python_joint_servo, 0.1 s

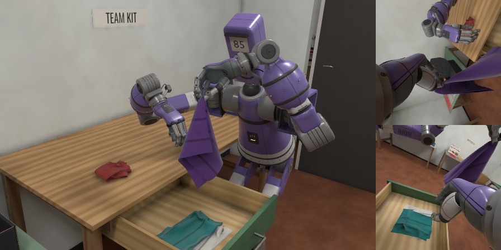R joints 103 40 -38 101 102 -91 -15, 484 -98 1036, -10 13 -99, 26 96 10, 35, tips 15 22 124, 21 72 126, 4 72 125, -12 73 121. L joints 124 28 -37 94 78 -83 -54, 587 57 1242, 82 -8 -57, 9 100 0, 0, tips 16 -40 124, 22 -51 126, 5 -47 125, -13 -47 122. Torso joints 337. Base. Camera 1351 531 1491, -78 -53 -35, -57 82 3
right.servo_j([1.790, 0.704, -0.669, 1.762, 1.782, -1.595, -0.254])
right.gripper.move(0.035)
right.move_thumb(0.015, 0.022, 0.124)
right.move_index(0.021, 0.072, 0.126)
right.move_middle(0.004, 0.072, 0.125)
right.move_ring(-0.012, 0.073, 0.121)
left.servo_j([2.170, 0.494, -0.647, 1.646, 1.358, -1.448, -0.934])
left.gripper.move(0.000)
left.move_thumb(0.016, -0.040, 0.124)
left.move_index(0.022, -0.051, 0.126)
left.move_middle(0.005, -0.047, 0.125)
left.move_ring(-0.013, -0.047, 0.122)
torso.move(0.337)
base.move(0.000, 0.000, 0.000)

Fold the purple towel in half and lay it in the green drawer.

right.servo_j([1.799, 0.675, -0.672, 1.637, 1.845, -1.633, -0.211])
right.move_thumb(0.015, 0.022, 0.125)
right.move_middle(0.004, 0.072, 0.126)
left.servo_j([2.187, 0.504, -0.625, 1.644, 1.400, -1.472, -0.950])
left.move_thumb(0.019, -0.073, 0.107)
left.move_index(0.018, -0.031, 0.116)
left.move_middle(0.005, -0.038, 0.120)
